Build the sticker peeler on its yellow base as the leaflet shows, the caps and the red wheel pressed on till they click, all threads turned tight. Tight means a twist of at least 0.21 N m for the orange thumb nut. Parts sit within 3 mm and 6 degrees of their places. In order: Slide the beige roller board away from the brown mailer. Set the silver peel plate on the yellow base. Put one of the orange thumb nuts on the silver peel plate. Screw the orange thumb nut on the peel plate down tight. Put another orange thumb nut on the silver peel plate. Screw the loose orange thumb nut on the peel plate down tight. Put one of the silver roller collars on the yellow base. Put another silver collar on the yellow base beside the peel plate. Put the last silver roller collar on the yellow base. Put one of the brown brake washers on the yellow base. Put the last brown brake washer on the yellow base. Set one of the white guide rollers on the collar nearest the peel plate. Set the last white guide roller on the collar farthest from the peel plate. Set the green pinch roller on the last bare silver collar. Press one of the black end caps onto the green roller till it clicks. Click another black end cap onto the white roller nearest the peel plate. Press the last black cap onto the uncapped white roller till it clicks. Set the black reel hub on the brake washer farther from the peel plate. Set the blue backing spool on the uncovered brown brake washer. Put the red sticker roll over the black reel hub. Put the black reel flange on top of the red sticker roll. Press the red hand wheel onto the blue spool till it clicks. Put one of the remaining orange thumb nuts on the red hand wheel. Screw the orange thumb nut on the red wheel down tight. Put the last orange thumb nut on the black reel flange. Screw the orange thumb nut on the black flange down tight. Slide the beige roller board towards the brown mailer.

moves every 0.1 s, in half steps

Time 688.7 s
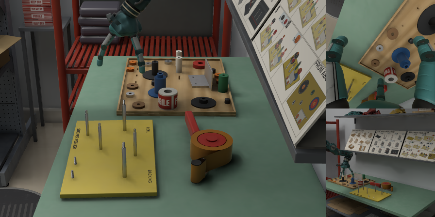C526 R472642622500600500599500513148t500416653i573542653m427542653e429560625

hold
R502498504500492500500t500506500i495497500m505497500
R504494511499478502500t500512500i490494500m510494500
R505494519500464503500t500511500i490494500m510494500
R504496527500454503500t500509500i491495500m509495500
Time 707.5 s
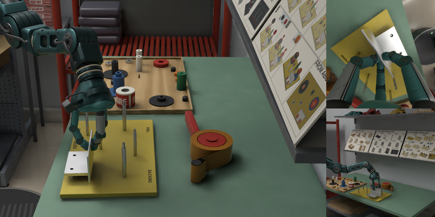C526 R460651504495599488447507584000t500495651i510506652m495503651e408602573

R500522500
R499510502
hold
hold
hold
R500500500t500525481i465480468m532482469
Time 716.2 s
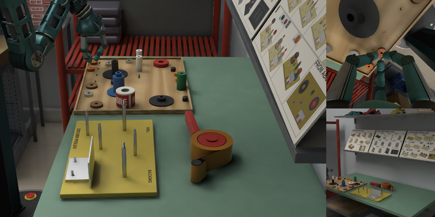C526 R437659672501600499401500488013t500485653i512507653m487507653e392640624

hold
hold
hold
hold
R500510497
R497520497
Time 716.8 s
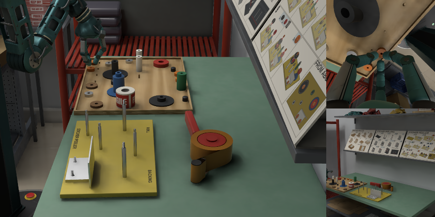C526 R437661672500600500401500487013t500485653i512507653m487507653e391640622

R497522497
R501516498
R508510496
R516506493
R522506492
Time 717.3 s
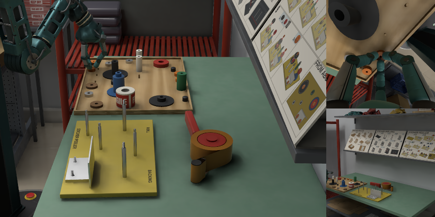C526 R437664672500600500401500487011t500485653i511507652m488507652e391640621

R522506492
R515502494
R507496498i502501500
R503488500500500500500
R500484500
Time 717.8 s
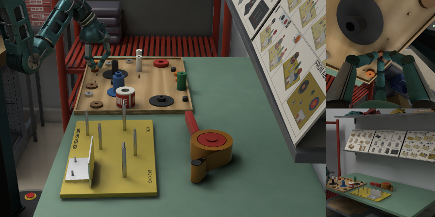C526 R440663671500600500401500487013t500485653i513507652m487507653e392640622

R498488499
Ri499500500
R500498500
hold
R502498501502502501500t500498499i502501500m498501499
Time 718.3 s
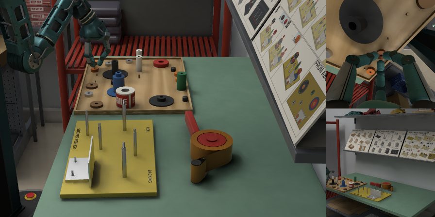C526 R440662671500600500401500487013t500485653i512507652m487507653e392640622

R506488505513504500500t500492499i507504500m493504499
R515474510526510500500t500488500i511506500m490506500
R521470515536520501500
R526470519540530501500
R526476519540538504500
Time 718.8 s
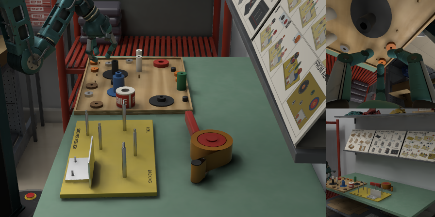C526 R445655675502596526400501504036t500473653i523513652m478513653e393640621

R526480519536540506500
R526486519535542508500
R527488517532544511500
R526492516533544514500
R526494516531544515500
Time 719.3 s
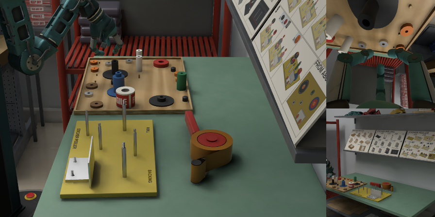C526 R452652680508586550408487536037t500473653i523513652m477513653e393640620

R524496515530542517500
R524496515529542518500
R524496515528542520500
R524496512528542523500
R524498512528542525500
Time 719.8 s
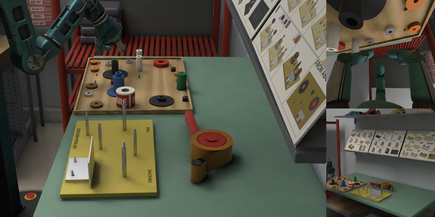C526 R459650684518571568434457562037t500473653i523513652m477513653e395640621

R524498512527540527500
R522498510527540527500
R521498509527538530500
R521500509526538531500
R521500509526536531500
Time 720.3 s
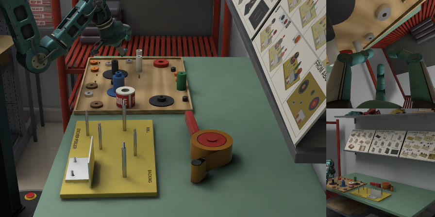C526 R465650687526559576472429565037t500473653i523513652m477513653e399639622

R521500509525536533500
R522498508526536534500
R521498506525534536500
R519498505524532537500
R519496505524532537500
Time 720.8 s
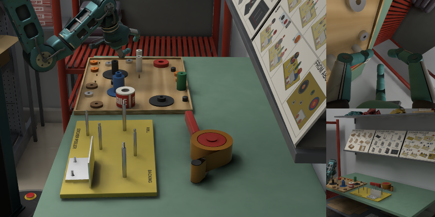C526 R470649689533551580515414549037t500473653i523513652m477513653e404638623

R519496505524532540500
R519498505524532540500
R519496505523532539500
R519496505521530540500
R517496504520530542500
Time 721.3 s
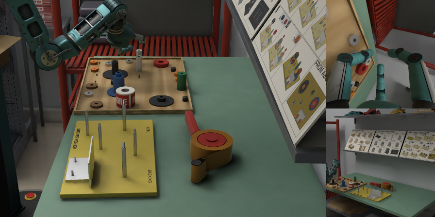C526 R475648690538547579552418524037t500473653i523513652m477513653e409637623

R519496502520530542500
R519496502520530542500
R519496502520530542500
R519494505519530544500
R517494504517530542500
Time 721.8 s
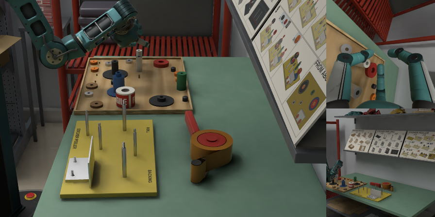C526 R480647691541549577584446490037t500473653i523513652m477513653e414635623

R517494504517532542500
R519494502517532542500
R519494502514532543500
R519494502514532543500
R519494502513532541500
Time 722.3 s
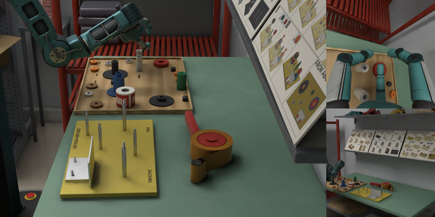C526 R485646692543555572590483459037t500473653i523513652m477513653e417634623

R519494502513534541500
R519494502512534543500
R519496502510534542500
R520496504509536540500
R519496505509538540500
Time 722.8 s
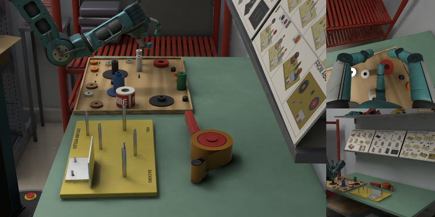C526 R490645692542565564572519433037t500473653i523513652m477513653e419633624

R519494505507538539500
R520496504506538541500
R520496504504538539500
R520498504503540538500
R519496505502542535500
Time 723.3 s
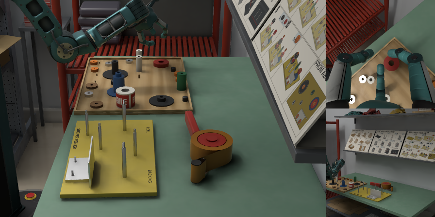C526 R494644693537575554539540417037t500473653i523513652m477513653e422632626

R519498505499542536500
R520498504499542536500
R522500505497544536500
R523502506494544533500
R523502506492544532500
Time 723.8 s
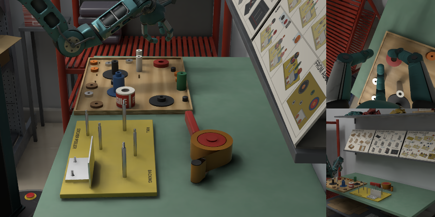C526 R500645694529587539491543410037t500473653i523513652m477513653e426628630

R522504505490544531500
R521506506488544531500
R521508506483544530500
R522510508479542529500
R522514508476540530500
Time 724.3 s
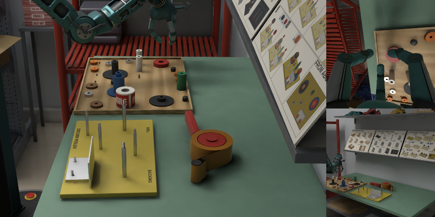C526 R506647695513598516444521420037t500473653i523513652m477513653e434620639

R518524507473532527500
R512536504473522524500
R506548502481510513500
R503552500
R498536499
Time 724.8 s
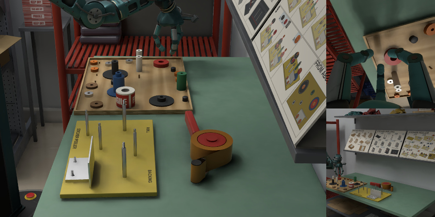C526 R508657695500600500432500426037t500473653i523513652m477513653e441610647

hold
R500500500500500500500
hold
hold
R493478497509494492500t500499500i501501500m498501500
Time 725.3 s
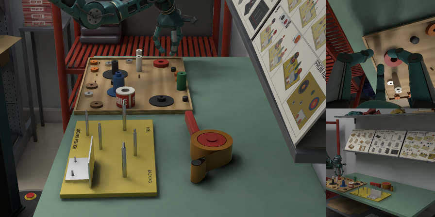C526 R508658695500600500433500426037t500473653i523513652m477513653e441611647

R483454492517486483500
R474444487520474475500t500499500
R472448487521462474500
R470460489519456474500
R473470491514454473500
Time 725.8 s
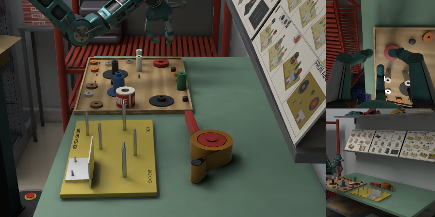C526 R502646693519596520459526413040t500472653i524514652m475514653e432622638

R475480493511454473500
R477484494510454472500
R478488495507452472500
R477492497505452471500
R480496496505454471500
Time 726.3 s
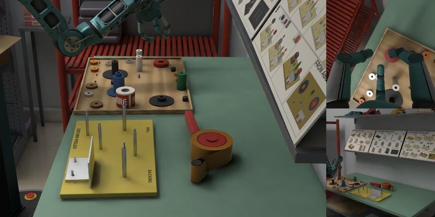C526 R496643692530589535501537407040t500472653i524514652m475514653e426628631

R480498496504456470500
R481502495501456467500
R480502496499456466500
R481504498496456466500
R483504499496458466500
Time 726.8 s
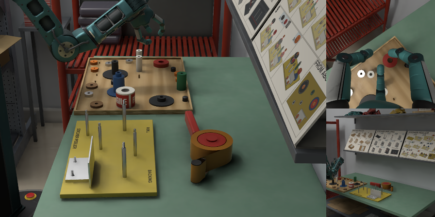C526 R491642692539577550551528418040t500472653i524514652m475514653e422631627

R483508499495458465500
R481508498496460463500
R481508498495460462500
R483508499493460461500
R483510499490462461500
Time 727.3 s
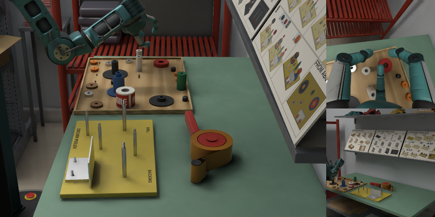C526 R487644692543567561579505439040t500472653i524514652m475514653e420633625

R484510497490464461500
R484510497489464460500
R483508499487464459500
R483508499486466460500
R483510499486466460500
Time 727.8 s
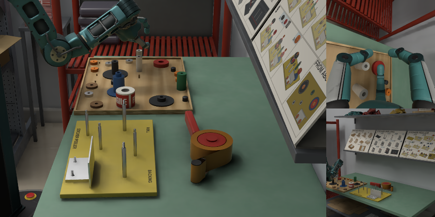C526 R482646692545557569589465471040t500472653i524514652m475514653e417634624

R483508499484466459500
R481508498484468459500
R481508498483468458500
R481506498483468458500
R481504498480468458500
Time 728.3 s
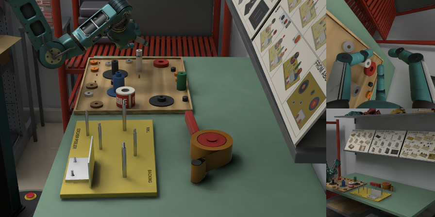C526 R477648691544551574573432503040t500472653i524514652m475514653e412636624

R483506496479470460500
R483504496479470460500
R481504495479470460500
R478502495477470461500
R478502495477470461500
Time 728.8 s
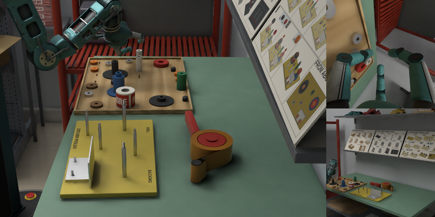C526 R473649690542550576544416532040t500472653i524514652m475514653e406637624

R479500494476468463500
R479500494475468461500
R479498494473468463500
R478498492473468463500
R478496492472468465500
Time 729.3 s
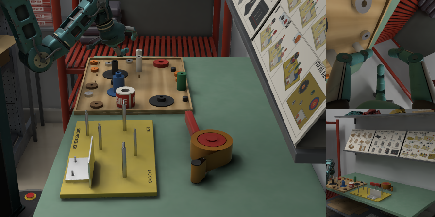C526 R467649688537555575498420560040t500472653i524514652m475514653e401639623

R476498491472468467500
R478496492472466467500
R478496490471466469500
R478494490470466470500
R476494488469464472500
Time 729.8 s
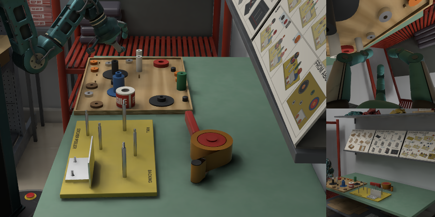C526 R461648686531565570458444571040t500472653i524514652m475514653e396640622

R476496488470462473500
R476496488469462475500
R476496485468462476500
R474494487468460479500
R474496487468460482500
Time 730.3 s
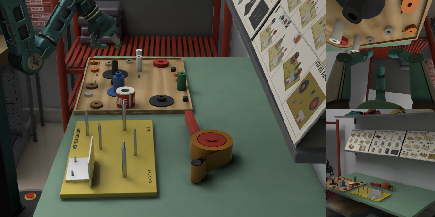C526 R454647682523577559426475562040t500472653i524514652m475514653e393640621

R476498485467460484500
R474502484467458486500
R474504484466458488500
R474506484466458491500
R475508483465458495500
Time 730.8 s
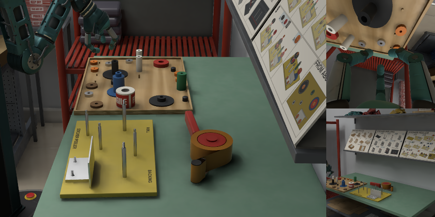C526 R447648677514590540406499534040t500472653i524514652m475514653e393640621

R475512483464458497500
R475518483463460498500
R475526483461462504500
R477532484461466507500
R482536488464476507500
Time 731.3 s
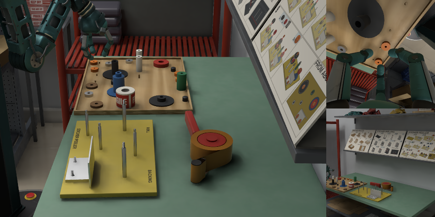C526 R441655672503599511400503500040t500472653i524514652m475514653e393640624

R486534489471486507500
R492522494483494505500
hold
hold
hold
R502518501
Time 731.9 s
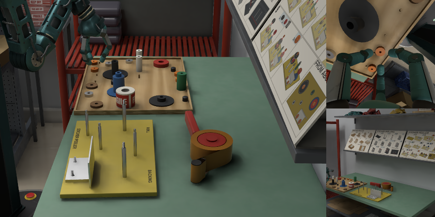C526 R439659671500600500400500496040t500472653i524514652m475514653e393640625

R502536501
R500542500
R500536500
R500522500
hold
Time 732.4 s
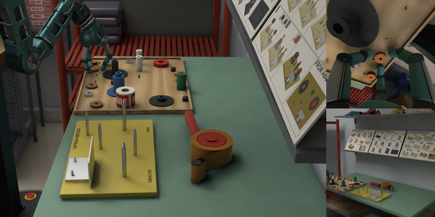C526 R440667671500600500400500496040t500472653i524514652m475514652e391640621

hold
Rt500503500i498499500m502499500
Rt500505500i496498500m504498500
Rt500505500
Rt500505500i496498500m504498500
Rt500505500i496498500m504498500
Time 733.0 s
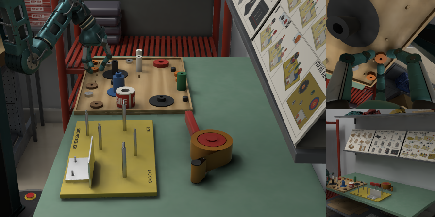C526 R440667671500600500400500496032t500477653i521512652m479512652e391640621

Rt500505500i496498500m504498500
Rt500505500i496498500m504498500
Rt500501500i499500500m501500500
Rt500504498i496497498m505497498
Rt500507496i491495495m509495495
R500496500
R504472498i492496496
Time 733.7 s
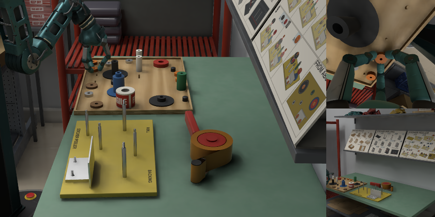C526 R439666671500600500400500496023t500482652i517510652m482510652e391640621

R511446496501502498500i493496497m508496497
R534428484501510498500
R556424468500516497500
R574432450498522499500
R580448439498524499500
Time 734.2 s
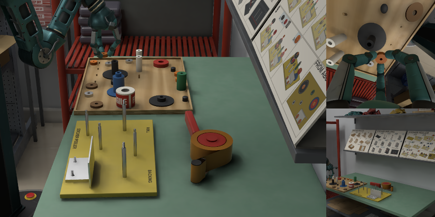C526 R452649663501600501400501508023t500482652i517510652m482510652e400638629

R581458429500526500500
R579466422498526499500
R574472415498526499500
R569476412498526499500
R563480407498526499500
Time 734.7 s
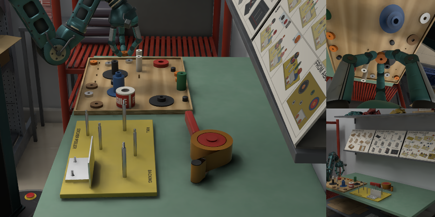C526 R471641642502600501405501531023t500482652i517510652m482510652e414635628

R556482402498526499500
R550484397498524499500
R542486395498524499500
R536488392498524499500
R530490390498524499500
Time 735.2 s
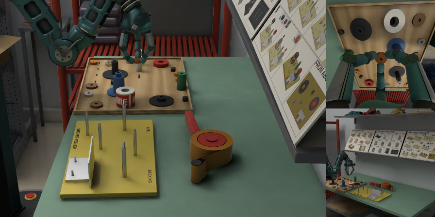C526 R482638615502600500414502551023t500482652i517510652m482510652e424632619

R522490387500524500500
R515492386500524500500
R508494385497524500500
R501494385497524500500
R494494387500524500500
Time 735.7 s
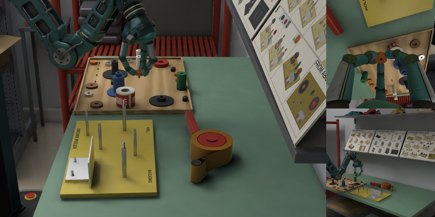C526 R484636585501600500427501568023t500482652i517510652m482510652e428629606

R489496386500522500500
R481498387498522499500
R475498387497522500500
R468500390499522502500
R462502392500522500500
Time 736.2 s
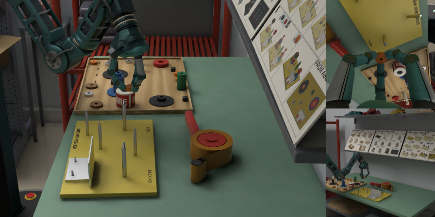C526 R479636559501600500440501580023t500482652i517510652m482510652e428627592

R455502394500522500500
R449502397500522500500
R445504399499522502500
R439508404499522502500
R433510407497522500500
